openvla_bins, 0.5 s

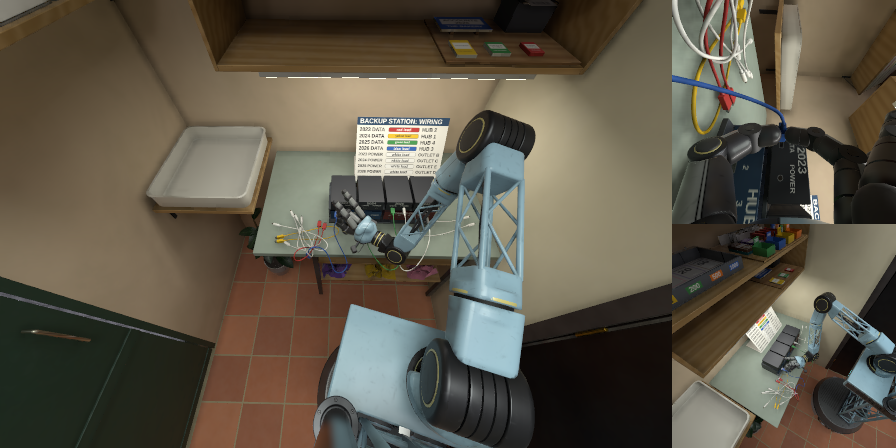R 4 -32 969, -83 -47 31, 1 -56 -83, 3, tips 0 -16 158, 30 126 156, 0 11 159, -30 125 157. Base. Camera 896, 0 -55 -83

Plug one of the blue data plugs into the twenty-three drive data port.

131 123 132 134 117 127 0 128 128 128 128 128 128 128 128 128 128 128 128 128 128 128
